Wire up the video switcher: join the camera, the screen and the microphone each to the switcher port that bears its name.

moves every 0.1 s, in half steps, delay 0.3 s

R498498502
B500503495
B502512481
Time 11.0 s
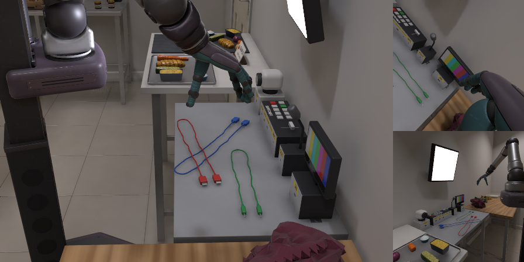C529 R511592454500600500593500538096t515488623i521606624m504606625r487607622l472604602e428500492

B504524463
B506535447
B507542436
B508544431
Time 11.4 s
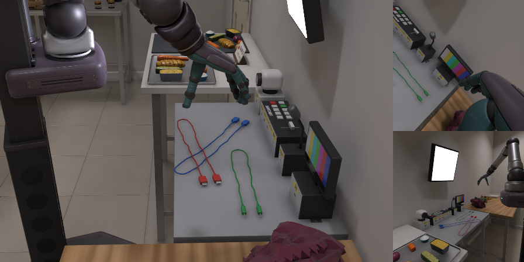C529 R506592451500600500594500533096t515488623i521606624m504606625r487607622l472604602e425500495

B508542433
B506537442
B505529455
B503517472
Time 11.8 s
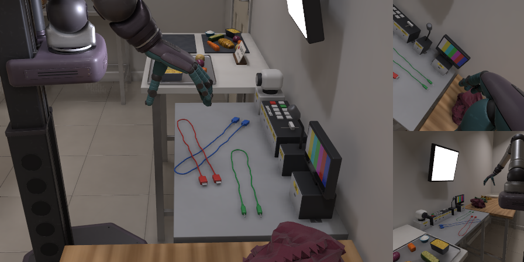C529 R488591451500600500598500517096t515488623i521606624m504606625r487607622l472604602e416500504

hold
hold
hold
hold
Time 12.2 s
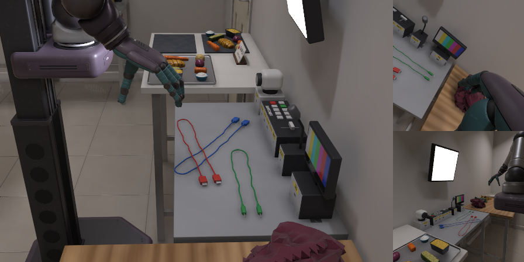C529 R475591451500600500600500506096t515488623i521606624m504606625r487607622l472604602e410500513

hold
hold
R498506502e500506500
R498520502e500520500
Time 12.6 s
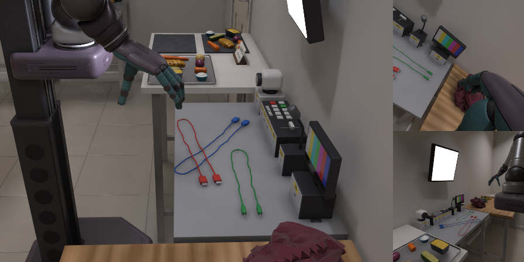C529 R476592450500600500600500506096t515488623i521606624m504606625r487607622l472604602e410500513

R498538502e500538498
R498554502e499550496
R498560502e501556496
R498558502e502556498
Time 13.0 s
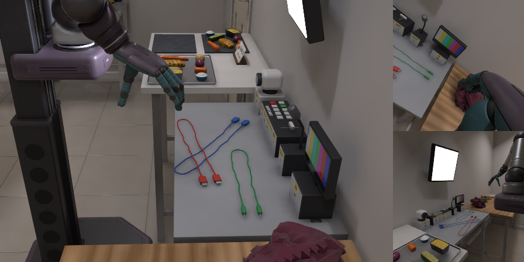C529 R476594450500600500600500506096t515488623i521606624m504606625r487607622l472604602e410501513

R500556502e500556498
R500552502e500554500
R500550502e500554500
R498540502e501550504
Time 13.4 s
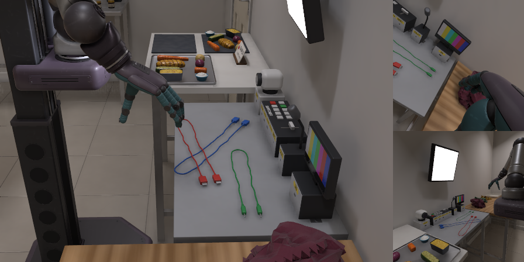C529 R476605450500600500600500506096t515488623i521606624m504606625r487607622l472604602e410512512

R498526502e499536506
hold
hold
hold
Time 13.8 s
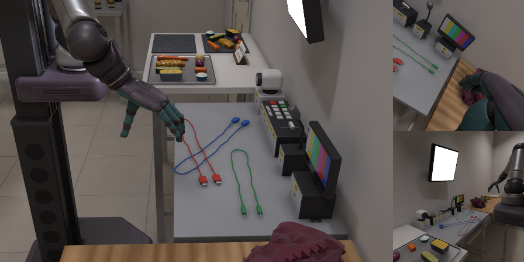C529 R476613450500600500600500506096t515488623i521606624m504606625r487607622l472604602e410520513

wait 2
Ri499500500m500496500
Ri497500500m500476497r500484501l500495502
Ri496500500m501449480r500456492l502471507
Ri495500500m502445456r502438465l506442491
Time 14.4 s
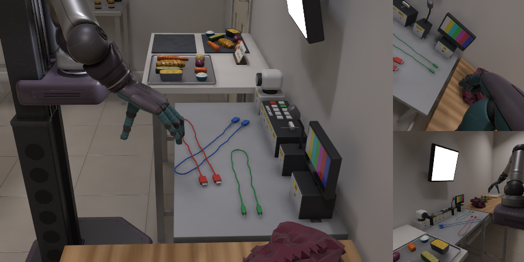C529 R476613450500600500600500506096t515488623i521606624m504606625r487607622l472604602e410521513

Rm502466457r503452448l507442463
Rm501488473r502478457l505467455
Rr501497480l501493467
Rm500499495r500500495l500500489
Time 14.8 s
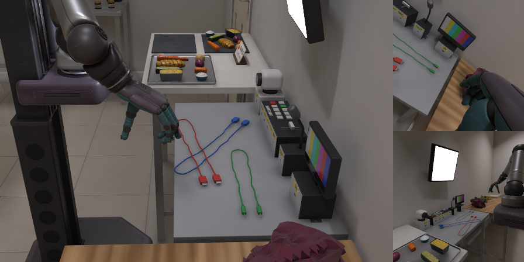C529 R476613450500600500600500506077t515488623i517605624m505556605r488561612l474572608e410521513

Rr500500498l501500498
Rr500501497l500500498
Rr500501497l500500498
Rr500500498
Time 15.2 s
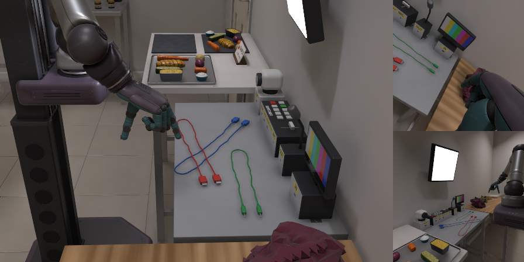C529 R476613450500600500600500506072t515488623i515605624m506544577r490540570l478539562e410521513

Rr500500499l500500499
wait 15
R507506523502502500500t500510501i500484501
R517516547504506501500t500512501i500483498
R529530582508510500500t500513500i500485495
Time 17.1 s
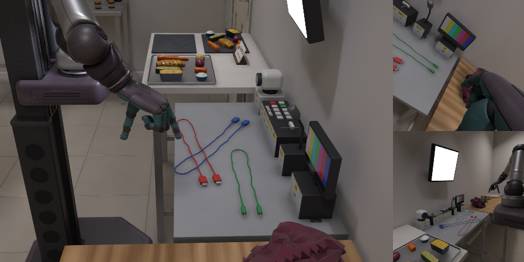C529 R476613450500600500600500506072t515488623i515605624m506544575r490540566l478539560e410521513

R536540605510512500500t500510497i501486483
R541546618510514500500t500511490i501489485
R542548620510514500500t500513484i501490490
R542548622510516500500i501491498
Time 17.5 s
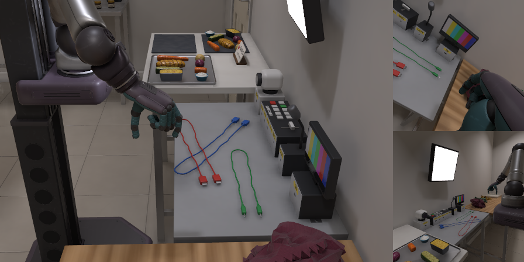C529 R479616459500600503600500502049t515501624i515586621m506544575r490540566l478539560e410519515

R542548622512514499500t501511491i501488500
R542548622512516499500t501510497i501489500
R544546621512514499500t502510499i501494500
R542548622512514497500t501509500i500497500
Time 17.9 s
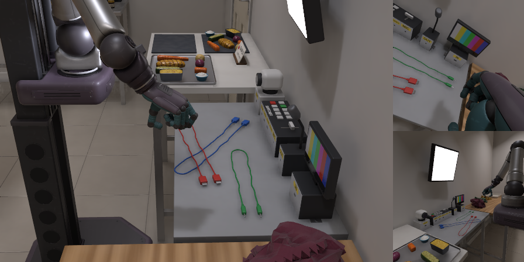C529 R486625479501600509600500494027t515516609i517571608m506544575r490540566l478539560e412516520

R542548620512514497500
R542548620512514497500t500502499i500497498
R544548619512516497500t500505496i502489494m500500498r500500498l501501498
R544548621512516497500t500501499i500498499m500500499r500500499l501500500
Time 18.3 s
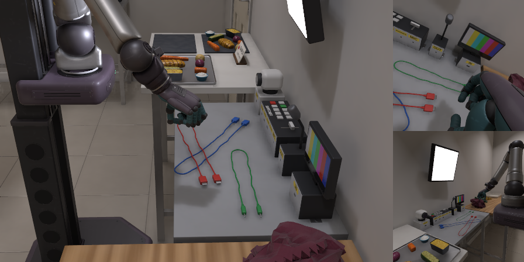C529 R494633500502599516599500485011t517528607i518563608m506544574r490540566l478539560e415516522

R542548620512516497500t501507497i501494498m500500498r500500498l500500498
R541546618512514497500t500499502i499506503m500500501r500500501l500500501
R541544618509514496500
R543544617509514496500t500497502
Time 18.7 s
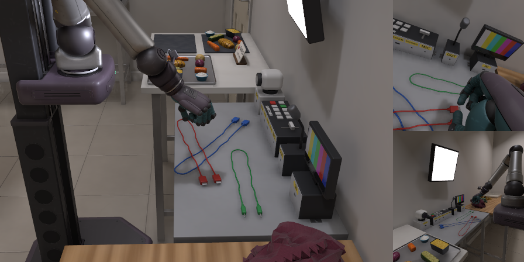C529 R503642523506597524597500475003t517532605i519558606m506544573r490540565l479539559e416526508

R544546619511516493500e579646424
R544548621511516495500e601642450
R542548622511516495500e613638472
R544548619509516496500e623626499
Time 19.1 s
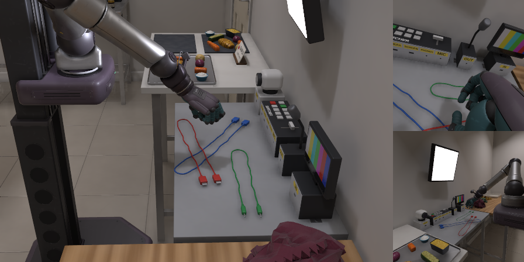C529 R509649540509595528595501469006t517531606i518562608m506544574r490540566l479539560e420543493

R542548620509516494500e625618519
R542548620511514493500e624612539
R542548622511514493500e621606554
R542548620511514493500e614602566
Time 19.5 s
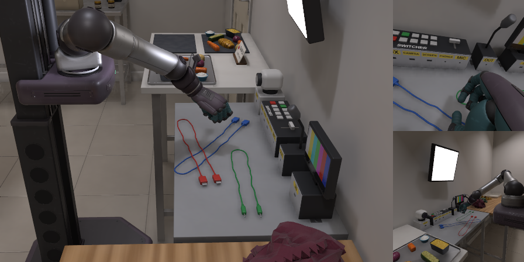C529 R518659563515593534591501459007t518531606i518562608m506544574r490540566l479539560e443571488

R542548620509516494500
R538546612509514494500e592592581
R533546601507512494500e578580581
R522538569505508497500e548564559
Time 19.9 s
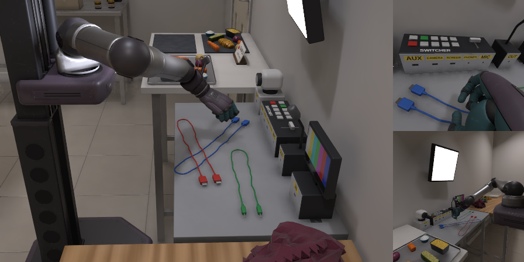C529 R526667584521590538587500451007t518531606i518562608m506544574r490540566l479539560e463588498

R511526539503506497500e526538533
R503512514
hold
hold
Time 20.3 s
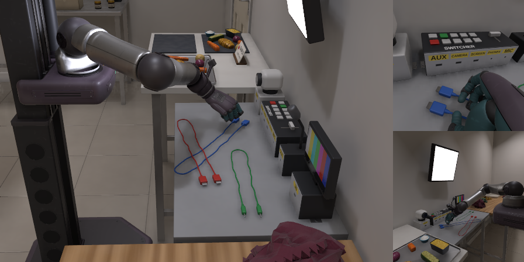C529 R531673597525588540585500447007t518531606i518562608m506544574r490540566l479539560e473598508

R498500498
hold
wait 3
R498496498
hold
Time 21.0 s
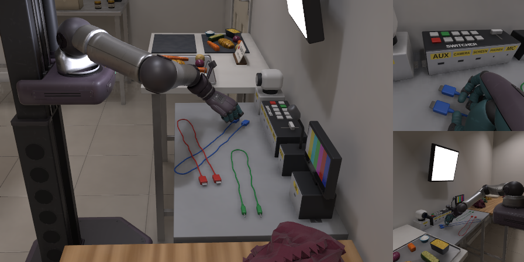C529 R531675598526588540584500446007t518531606i518562608m506544574r490540566l479539560e474600510

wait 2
R500506500500498500500
R502514502500496500500
R505524505500494500500
R508530506500494500500
R506530507500494500500
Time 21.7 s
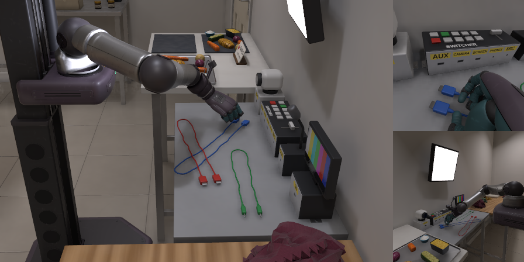C529 R531675598526588540584500446007t518531606i518562608m506544574r490540566l479539560e474600510

R505526505
R501520504
R500518502
R498514500
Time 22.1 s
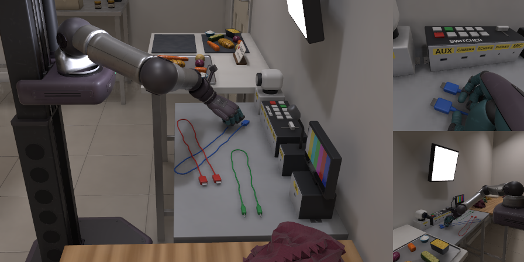C529 R532679599524588541586500449007t518531606i518562608m506544574r490540566l479539560e474602511

R500510500
hold
hold
R498502500
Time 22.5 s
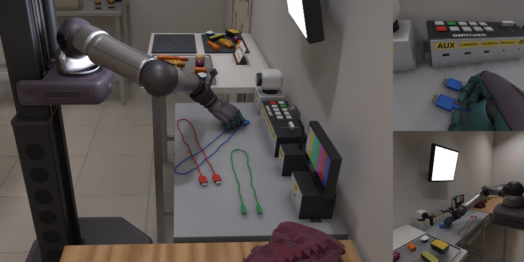C529 R532683600524588541586500450007t518531606i518562608m506544574r490540566l479539560e474604512

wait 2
Rt499505500i500496500
hold
Ri500495500
Ri501496500
Rt500501501i501496501
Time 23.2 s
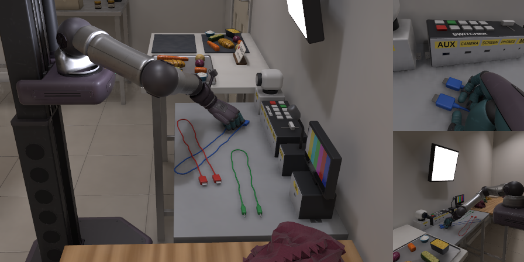C529 R532683600524588541586500450006t518532606i518562607m506544574r490540566l479539560e475604512

Rt500496501i501496501
Ri500495500
Rt500499500i500499499
Rt500503499i500498498m500500498r500500498l500500498
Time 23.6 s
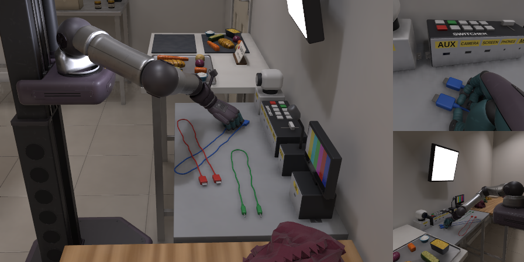C529 R532683600524588541586500450000t518536606i519556608m506544574r490540566l479539560e475604512

Rt500505498i500498498m500500497r500500497
Rt500505498i500497498m500500497l501500497
Rm500500497r500500497
Rt500504499m500500497r500500497l501501497
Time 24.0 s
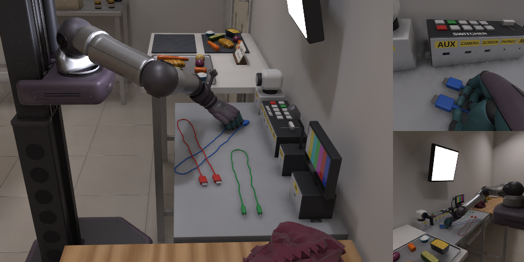C529 R532683600524588541586500450000t518536605i519553607m506544572r490540564l478539558e475604512

Rm500500497
Ri501497499m500500497r500500497l500500498
Rm500500497l500500498
R500498498m500500497r500501497l500500498
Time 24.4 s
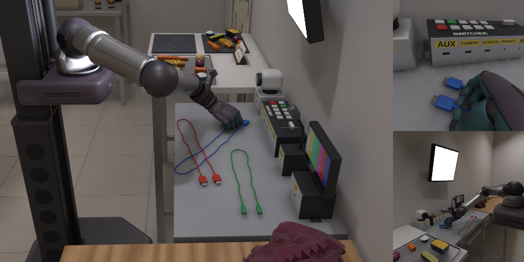C529 R532683600524588541586500450000t518536605i519553607m506544569r490540561l479540555e475604512

R500490498e497500497
R500478498500502500500i500496498m500501497l500501498e497496495
R499456496500510500500t500503499i500497499m500501498r499501499
R502442491500522500500t500502499i500498499m500500501r499501500l500501500
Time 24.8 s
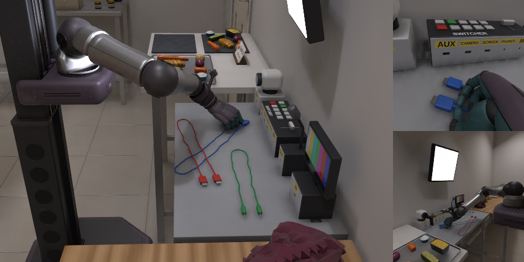C529 R532683600524588541586500450000t518536606i520554607m506544565r490541558l479540553e474604512

R505438485500538498500m500500503r500501502l500500502
R510446479500552498500i500498499
R509464477500560500500m500500502r500500502l501499502e525514539
R511482477500564500500e527528545
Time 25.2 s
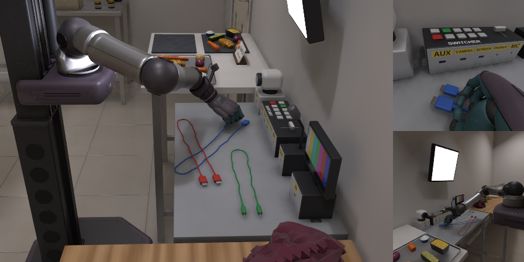C529 R533675598528588538580500441000t518536606i519553608m506544565r490542558l478541552e475601512

R511498475500564500500t500503499i501497499e526538551
R512508473500566500500t500504498r500500499l500500499e525540554
R512514473500566500500t500503499m500500499e520544553
R513514475500564500500
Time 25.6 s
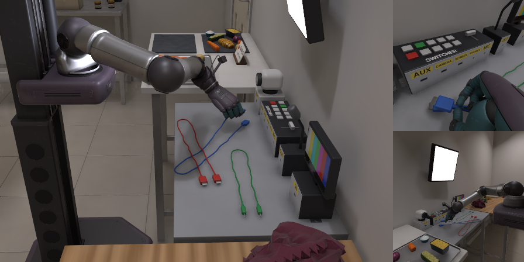C529 R536671594540588526555500416000t518536606i519554608m506544567r490542560l479540554e479604519

R513512476500560500500i500498499m500500501r500500501l500500501e521526555
R518508480500552500500e524498552
R526504486500538498500e525476546
R531502493500522498500e523462538
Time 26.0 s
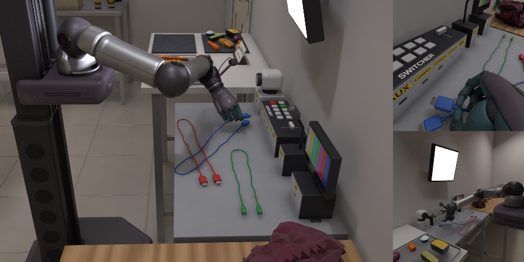C529 R538673589546588512524501403000t518536606i520553608m506544566r490542559l478540553e482610526

R530502497500510500500e516470527
R522500499
R512500499
hold
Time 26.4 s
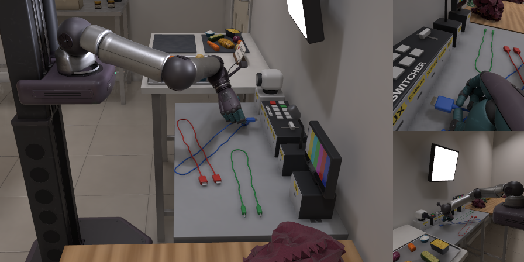C529 R543674587548588502503500400000t518536606i519554608m506544567r490542560l478540554e486608533

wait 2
R504500499503504497500
R508500500505508495500
R513500501
R515500501
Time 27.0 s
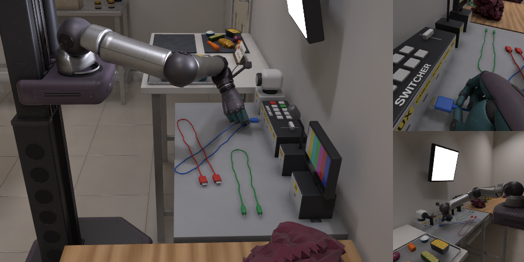C529 R545674587548588501502500400000t518536606i519554608m506544567r490542560l478540554e487606535

R516500500
R516498500
hold
hold
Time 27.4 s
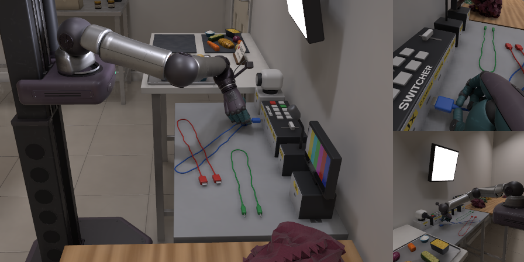C529 R548674587550587501498503400000t517536606i519554608m506544567r490542560l478540554e487606537

R504498499
Rt501503499i500496498
Rt501504499m500500499r500500499l501500499
Rm500500498
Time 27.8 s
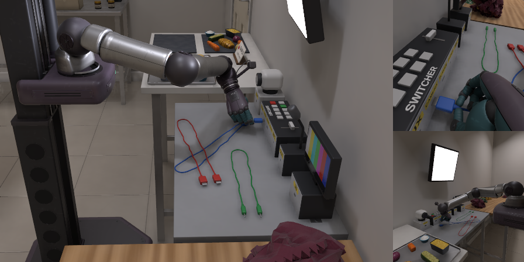C529 R549674587549587501498503400000t517537606i519554608m506544567r490542560l478540554e488606537

R504498499t502505498i501495497m500500497r500501498l500501498
R508498500r500501498l500501498
R512498499m500501498r500501498
R516498500m500501498r500501498l500501499
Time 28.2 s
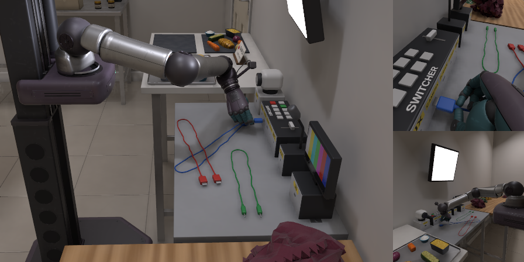C529 R549674587549587502499503400000t516537606i519554608m506544567r490541559l479540554e488606537

R518496500502500498500
R523496501
R523496501
hold
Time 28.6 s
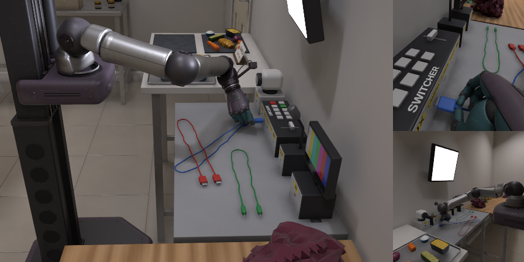C529 R550675587549587501498503400000t516537606i519554608m506545564r490543557l478541552e488606538

hold
hold
R508496498
R503496497
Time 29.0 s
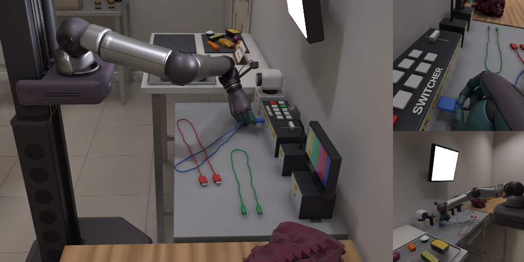C529 R552675587550587502498503400000t516537606i519555607m506545563r490543556l478542551e488606538

R500498498
R497498497
R493498497
R491498498
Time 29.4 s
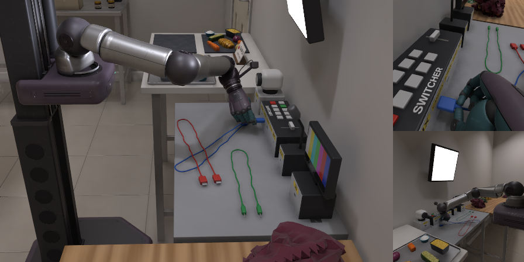C529 R552674587550587502498503400000t517537606i519555607m506545563r490543556l478542551e488606538

hold
R494498499500500502500t501503498i501496498
Rm500499502r500499501l501499501
R496498499r500499502
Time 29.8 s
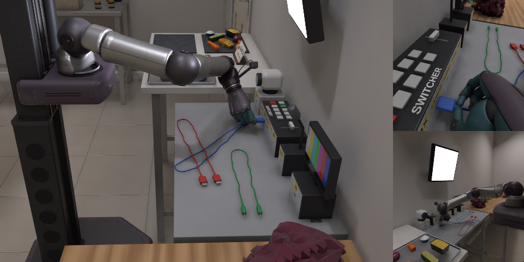C529 R551674587550586502498503400000t518537606i519554608m506545563r490543556l478542551e488606538

Rt500504498
Rt500505498i501495498r499500500
Rt500504498i500497498m500500501
R496496499t500500499i500502499m500500504r500500502l500500502
R494490499t500496501i499507500m500499507r500498507l501498506
